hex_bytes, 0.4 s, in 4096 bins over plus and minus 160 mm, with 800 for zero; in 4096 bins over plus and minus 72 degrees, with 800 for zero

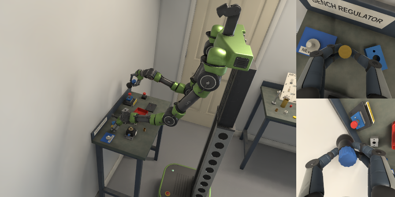R -56 991 1642, -52 83 20, 54 50 -67, 28, tips 0 -23 144, 12 23 146, -12 22 146. L -179 1205 1270, -54 84 3, 9 3 100, 14, tips 0 16 144, 12 -15 146, -12 -16 146. Base. Camera 2094, 5 57 82, 100 -9 0

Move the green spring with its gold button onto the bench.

800800800800800800E398008008008008008008008008007FD7FD807800800800FF2800800800800800800800800800800800800
